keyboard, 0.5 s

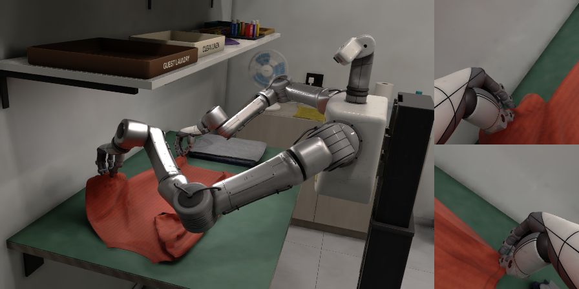R -109 660 1728, -15 99 6, -92 -16 36, 0, tips 18 48 131, 24 63 136, 6 61 135, -11 56 131. L -323 595 1327, -12 99 9, 70 15 -69, 0, tips 18 -49 132, 26 -63 136, 6 -60 135, -11 -56 131. Base. Camera 720, 2 33 94, 100 -6 0

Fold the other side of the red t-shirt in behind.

R> d17 r10 s7 i1 j3 L> d43 r22 s17 i2 q3 j3
